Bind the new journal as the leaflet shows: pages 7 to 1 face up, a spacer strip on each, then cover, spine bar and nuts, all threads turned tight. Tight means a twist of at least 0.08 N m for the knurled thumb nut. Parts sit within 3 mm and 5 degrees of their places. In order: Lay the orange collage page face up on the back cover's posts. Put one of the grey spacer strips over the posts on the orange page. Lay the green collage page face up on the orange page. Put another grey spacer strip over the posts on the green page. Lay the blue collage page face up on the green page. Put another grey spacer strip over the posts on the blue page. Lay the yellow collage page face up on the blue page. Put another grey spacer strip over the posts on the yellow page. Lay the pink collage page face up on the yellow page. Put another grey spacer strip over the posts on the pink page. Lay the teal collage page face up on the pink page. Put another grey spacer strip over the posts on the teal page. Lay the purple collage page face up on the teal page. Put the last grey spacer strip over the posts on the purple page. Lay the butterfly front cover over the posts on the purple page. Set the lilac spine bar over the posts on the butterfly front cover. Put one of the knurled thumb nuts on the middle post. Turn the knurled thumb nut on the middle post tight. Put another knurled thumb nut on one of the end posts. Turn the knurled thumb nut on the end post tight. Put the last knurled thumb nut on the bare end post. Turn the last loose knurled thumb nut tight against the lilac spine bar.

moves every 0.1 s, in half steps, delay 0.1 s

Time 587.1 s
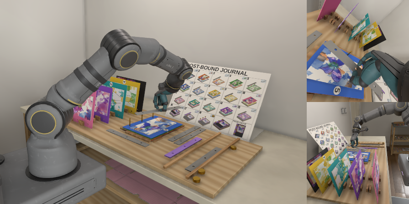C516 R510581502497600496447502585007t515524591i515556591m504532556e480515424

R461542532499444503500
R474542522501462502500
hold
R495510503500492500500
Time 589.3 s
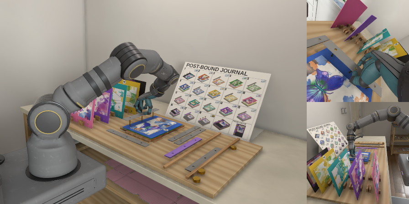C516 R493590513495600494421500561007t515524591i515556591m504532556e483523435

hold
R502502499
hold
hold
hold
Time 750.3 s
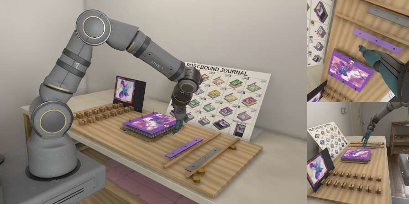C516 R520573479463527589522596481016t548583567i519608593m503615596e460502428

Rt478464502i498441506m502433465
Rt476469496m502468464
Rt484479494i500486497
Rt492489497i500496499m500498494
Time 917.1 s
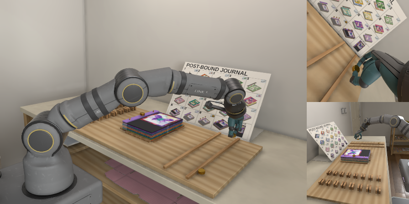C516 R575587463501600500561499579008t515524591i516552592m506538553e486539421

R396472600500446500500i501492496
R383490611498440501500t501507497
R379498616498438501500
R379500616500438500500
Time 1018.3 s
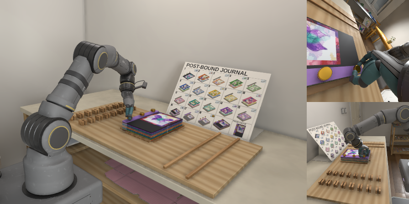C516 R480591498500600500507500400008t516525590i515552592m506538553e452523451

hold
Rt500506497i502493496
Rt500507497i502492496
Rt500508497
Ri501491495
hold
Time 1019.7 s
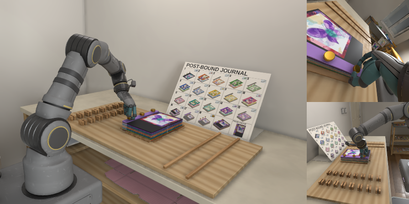C516 R480590497500600501551501414013t516521591i516555592m506538553e449518446

R502498499499356498500t499501500m500499505
R502498499499356498500m500498506
R502498499500358500500t499500500i499500500m500499506
R502498499500362500500m500500504
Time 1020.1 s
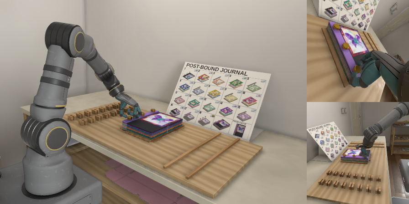C516 R480590498499600500599500486013t515521591i515558592m506536558e440510431

R500498500502370499500m500501503
R500498500502382499500
R503498501502394499500
R506496501504408500500
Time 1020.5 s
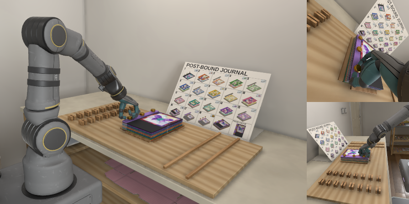C516 R480591497499600498584502554014t515521590i514558592m506537562e432507419

R507496503503418498500
R507496503503424498500
R507498503502424499500
R504498502502420499500
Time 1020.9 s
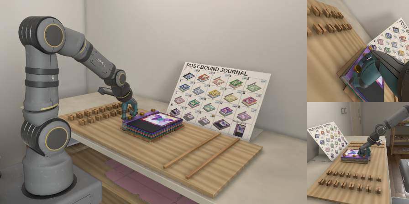C516 R480591497499600499551501586014t515521590i514558592m506537562e431507416

R502498503502408499500
R502496506503392501500
R502496506503376501500
R502496506504364500500
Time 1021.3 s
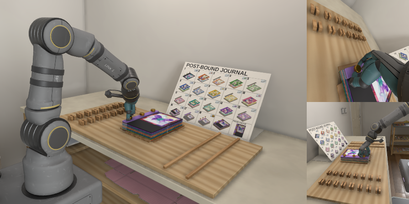C516 R480591498500600498502502600014t515521590i514558592m506537562e436507419

R500498504506358501500
R498500501504356502500
R500500500501356502500
R499500498498356501500
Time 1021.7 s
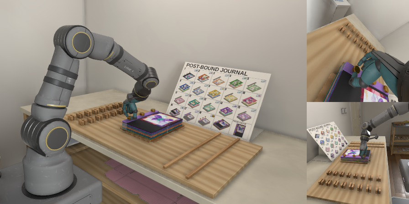C516 R480590498501600500431500573014t515521590i514558592m506537562e446511431

R501500497498358501500
R501502497498358501500
R501502497498358501500
R499500498498374501500
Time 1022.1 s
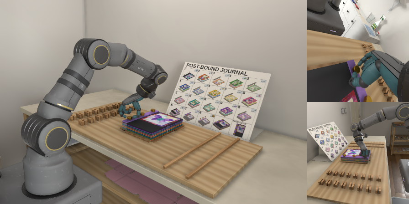C516 R480590498500600500400500502014t515521590i514558592m506537562e456520443

R499500498498416501500
R500498500500456500500
hold
hold
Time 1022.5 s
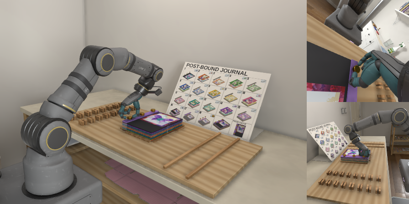C516 R480590498500600500410500457014t515521590i514558592m506537562e458526450

hold
R502500499500502500500t500502500i500498500
R502500499500506500500t500505500i501495500
R502500499500510500500i501495500
R500500500500518500500t500501500i500499500
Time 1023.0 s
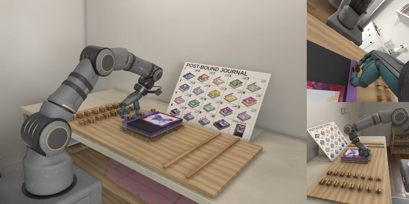C516 R480590498500600500410500457011t514522590i514556592m506537562e458526450

R500500500500552500500t500504498i500496497m500500499
R502500499500592500500t501512494i502488493m500500497
R502500499500622500500t502519490i504483489e476452449
R502498499500638500500i503485491m500500497
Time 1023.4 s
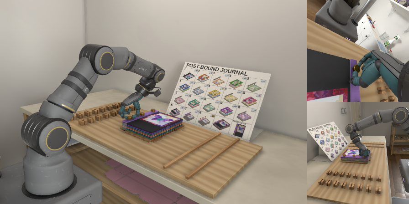C516 R480591498500600500402501479008t514524590i515552590m506537561e458524447

R502498499501644502500t503520490i503483491m500500497
R503498498501646502500
R503498498501646502500t504519490i502484491m500500497
R502500496501644502500t504518491i501485492
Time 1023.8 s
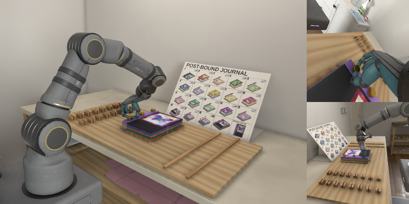C516 R480590499501600500415501553007t513525591i517552591m506537557e451515437

R501500497501644502500t504516492i501487493m500500498
R500500496501642502500t504514493i501488494m500500498
R500500496500634500500t504513493i499489494
R498500494500620500500t504512494i499490495m500501498
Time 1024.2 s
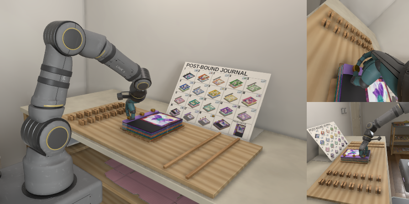C516 R481590498500600499479501598007t513525591i518552591m506537554e440508424

R498500497502604499500i499490495
R499498498502588499500t503511495
R498498501503578498500t503512495
R498498501502574499500
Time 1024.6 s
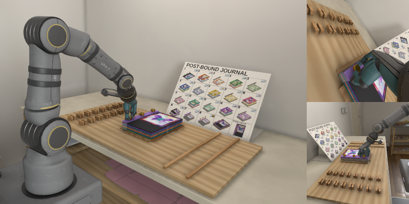C516 R481591497500600498540502592007t514525590i515553591m506538553e433506417

R498500501502574499500
R498500501502582499500
R498500501501592497500
R498500501501608497500
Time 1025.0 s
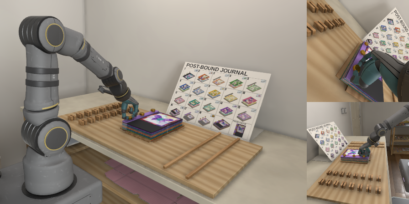C516 R480591497499600499570502572007t514526590i515553591m506538553e431506417

R500498500501624497500
R501498502500636496500t503512494i503487494
R501498502500642496500
R499500503500644496500
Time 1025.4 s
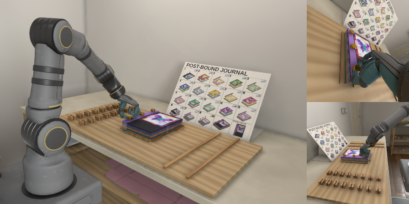C516 R480591497498600500599502510007t515526590i515553591m506538553e436508425

R498500501498644497500i500488494
R498500501499644498500
R500500500497644499500t503511494i500489494
R500500500497644499500i501490495
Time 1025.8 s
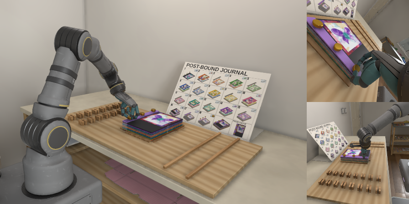C516 R480591497500600501577501436007t515525590i516553592m506538553e445514440

R500500500497642499500t502511495
R500500500498608501500t502511495i501491496
R502500499498566501500
hold
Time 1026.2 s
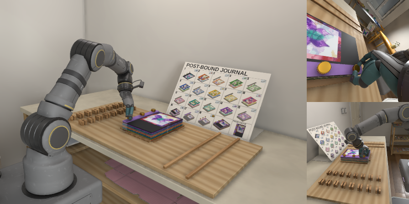C516 R479591498500600501512501401008t515525590i515552591m506538553e451523451

hold
hold
hold
R502500496500492500500t501507497i501495498
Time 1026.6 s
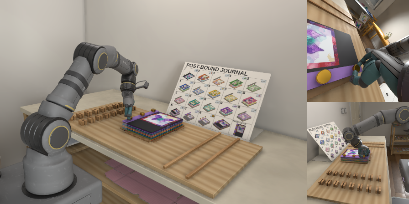C516 R479591498500600500499500400008t515525590i515552591m506538553e452524452

R502500496500480500500t500501500i500499500
R502500496500446500500t500499500i500501500
R502500496500410500500t500498500i500502500
R502500496500382500500t500498500i500502500
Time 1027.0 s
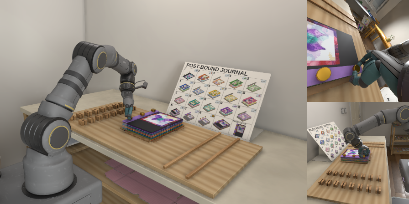C516 R480591498500600500509500400009t515524591i515553592m506538553e451523451

R502498496499368498500t499497500i499502500
R503496498499362498500i500502500
R502496499499360498500
R503498501499362498500t499500500i500502500m500499504
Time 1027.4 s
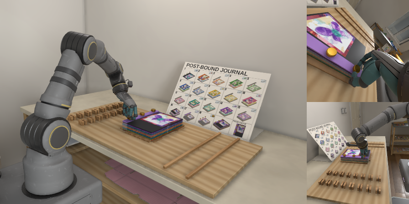C516 R480591497500600500569501428014t515521591i514556592m506538553e445515442

R502498499499362498500m500500505
R502498499500364500500m500500505
R502498499500366500500m500500505
R500500500500372500500m500499504
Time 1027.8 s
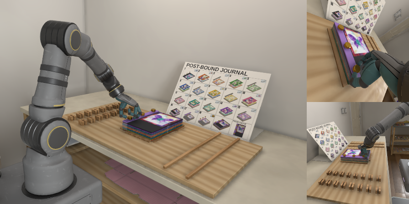C516 R480591497500600500600500497014t514520591i514558592m506538557e437508428

R501500502502380499500m500499504
R504496502502414499500
R506494501503452498500
R506496501
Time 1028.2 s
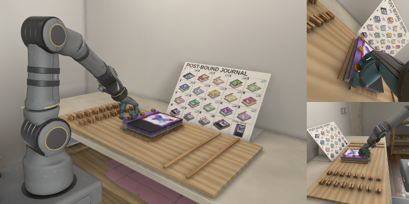C516 R480591497499600499581501559014t514520591i514558592m506536562e431506418

hold
hold
hold
hold
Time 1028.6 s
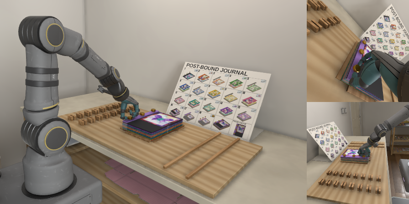C516 R480591497500600500576500565014t514520591i514558592m506536562e431506417

Rt500505500i500495500
hold
Ri501495500
R501500502500502500500i500500499
R500500500500506500500t500504498i501493497m500500499
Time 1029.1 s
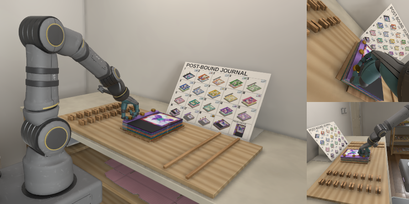C516 R481591498500600500576500565009t514524591i514555592m506536562e431506417

R500500500500510500500t502511494i503486492m500500497
R502500499500518500500t502518490i504480488
R500498500500530500500t502517491m500500497
R500498500500540500500t502518490i503481488m500500497
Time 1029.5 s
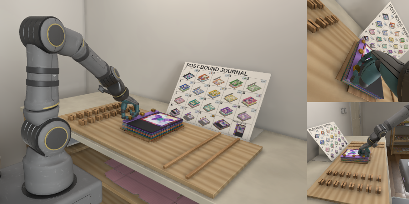C516 R481591498500600500579500561007t514526590i516553591m506536560e431506417

R500498500500548500500t503518490
R500500500500550500500t503517491i503481489m500500497
R500500500500552500500
R500500500500552500500t502514493i503484492m500500497
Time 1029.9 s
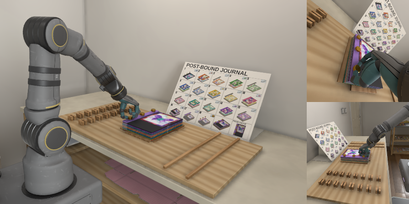C516 R480591498500600500591500541006t514526590i515553592m506536557e432507420

R500500500500552500500t502509495i502488494
R500500500500552500500t501511494i502486493m500500498
R499500498500552500500t502510495i502488494m500501498
R499500498500552500500t502512494i503487493
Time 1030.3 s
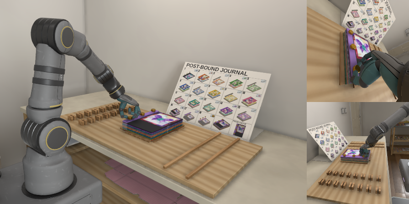C516 R480591498500600500599500513007t514525590i515553592m506537554e435507424

R501500497500552500500t502514493i503485492m500501499
R499500498500552500500t503516492i503483490
R500500500500552500500t504518491i502482489
R499500498500552500500t504518490i503481488
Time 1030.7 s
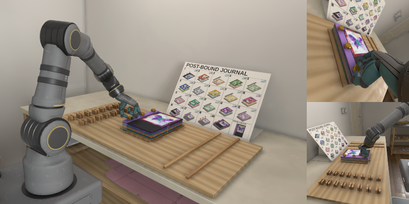C516 R480590498500600500599500484007t513525590i516553592m506538552e438509430

R501500497500552500500
R501500497500552500500e527518535
R501500497500554500500
R500500496500554500500
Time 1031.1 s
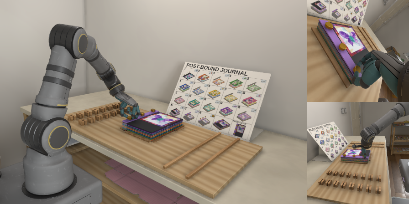C516 R480590498500600500590500457007t510525590i515553592m506538552e442511436

R498500497498554501500
R501498497500498500500
Rt511518490
hold
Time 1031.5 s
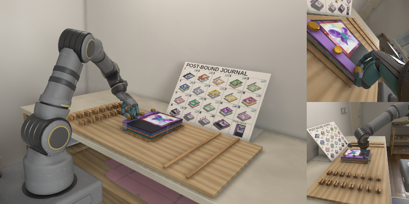C516 R481590498500600500578500438007t507526590i515553592m506538552e445514441

hold
hold
Rt511519489i504482488
hold
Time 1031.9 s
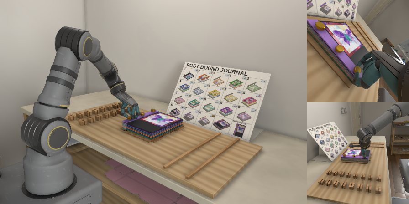C516 R481590498501600500584500446007t509525590i515553592m506538552e444513438

Rt511518490i503482489
hold
Rt508516492i502484491
R503500501500500500500t504508497i500492496
R501500502500496500500t498500500i498500500
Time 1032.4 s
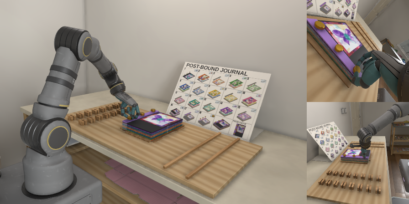C516 R480590498501600500584500446007t511525591i518552592m506538552e444513438

R503498501500492500500t498499500i498502500
R502498499500490500500t499498500i499503500
R502496499500490500500t499497500
R502494499500492500500t499496500i499504500
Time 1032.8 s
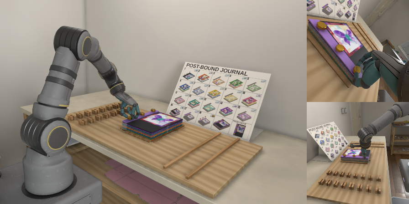C516 R480590498501600500586499448009t509524591i516554593m506538552e443513438

R500486500501494502500t502495500i499505499m500499504
R502476499t504497500i499504499m500498506
R502458499t504499500m500499507
R502444499t503500500m500500505
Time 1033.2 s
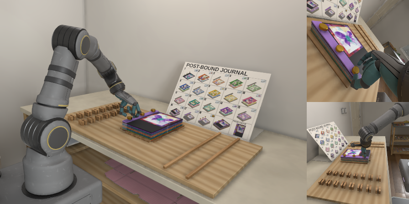C516 R480588498501600501588500452016t510519591i515559592m506536556e442512436

R502448499i499500500m500501504
hold
Rt501500500
hold
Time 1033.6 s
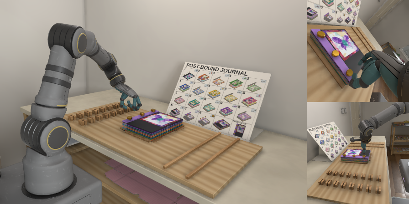C516 R480581498500600501588500452017t513519591i514560592m506537561e441511434

R501498502
hold
hold
R495448492t500496500i500504500
R483398478t499492500i499509500
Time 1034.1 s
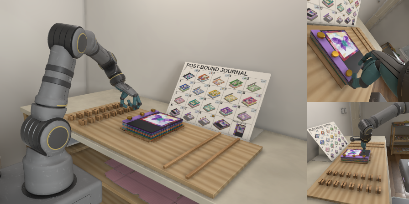C516 R480580498500600501588500452017t514519591i514560592m506537562e441511434

R461370451
R443380430t499495500
R451418439t500498500
R468456461
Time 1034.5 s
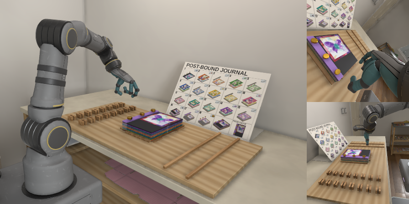C516 R475564492501600501588500452029t513511591i513568592m506537562e435508425

hold
hold
hold
hold
